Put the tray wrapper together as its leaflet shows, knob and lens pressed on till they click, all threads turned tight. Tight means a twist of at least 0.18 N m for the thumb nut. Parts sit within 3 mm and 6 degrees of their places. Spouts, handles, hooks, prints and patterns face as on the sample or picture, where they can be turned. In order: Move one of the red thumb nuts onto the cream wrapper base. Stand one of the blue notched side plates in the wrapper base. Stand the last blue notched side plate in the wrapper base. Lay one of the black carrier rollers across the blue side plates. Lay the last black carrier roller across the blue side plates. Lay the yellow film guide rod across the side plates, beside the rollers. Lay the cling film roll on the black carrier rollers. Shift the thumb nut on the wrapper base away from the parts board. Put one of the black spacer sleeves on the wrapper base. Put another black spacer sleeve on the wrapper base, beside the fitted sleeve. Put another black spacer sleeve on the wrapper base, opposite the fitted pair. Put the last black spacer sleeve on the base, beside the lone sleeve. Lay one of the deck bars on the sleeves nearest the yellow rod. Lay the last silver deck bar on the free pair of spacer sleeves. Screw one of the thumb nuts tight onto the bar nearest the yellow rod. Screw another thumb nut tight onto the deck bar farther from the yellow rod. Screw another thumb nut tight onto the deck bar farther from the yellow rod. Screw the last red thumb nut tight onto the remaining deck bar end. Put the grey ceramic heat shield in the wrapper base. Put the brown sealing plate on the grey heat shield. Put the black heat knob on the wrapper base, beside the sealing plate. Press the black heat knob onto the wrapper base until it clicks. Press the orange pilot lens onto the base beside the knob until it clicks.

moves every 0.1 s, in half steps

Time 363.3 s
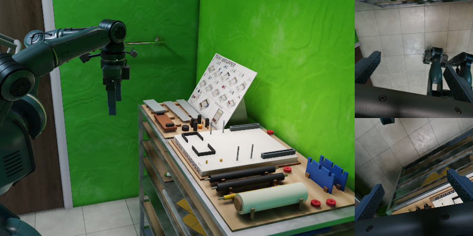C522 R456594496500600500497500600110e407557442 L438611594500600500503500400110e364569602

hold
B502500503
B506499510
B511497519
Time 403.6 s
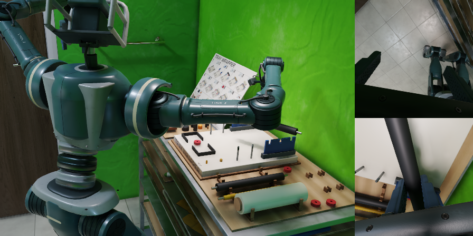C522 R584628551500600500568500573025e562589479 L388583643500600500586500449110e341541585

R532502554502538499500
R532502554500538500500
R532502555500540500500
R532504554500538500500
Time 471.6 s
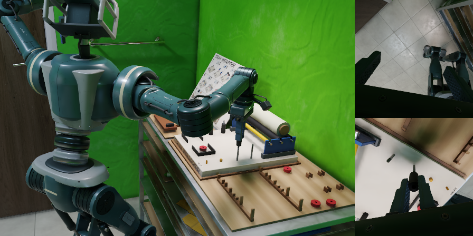C522 R556632527500600500452500412016e513589467 L375583681500600500585500448110e328541624

R500512500
R500520500
R500528500
R500538500
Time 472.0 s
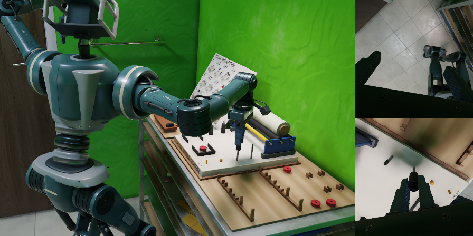C522 R556638527500600500452500412016e512589466 L375583681500600500585500448110e328541624

R500544500
R500542500
R500534500
R500524500e499506498
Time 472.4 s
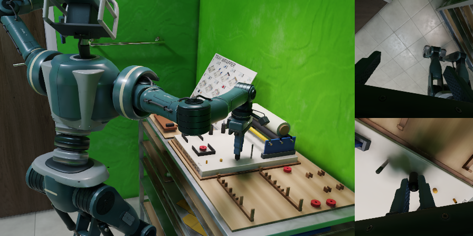C522 R556645527500600500452500412016e512588466 L375583681500600500585500448110e328541624

R501516502
hold
R500502500
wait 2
R500502500500500500511
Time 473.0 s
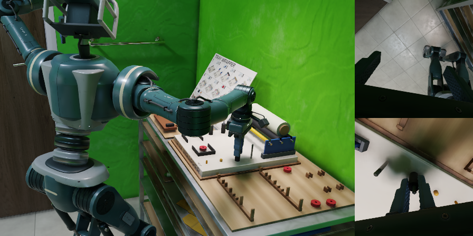C522 R556647527500600500452500412016e512589466 L375583681500600500585500448110e328541624

hold
hold
hold
hold
hold
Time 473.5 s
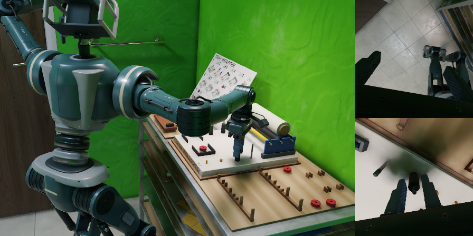C522 R556648527500600500452500412027e512589466 L375583681500600500585500448110e328541624

R500484500
R500466500
R500438500
R499418507
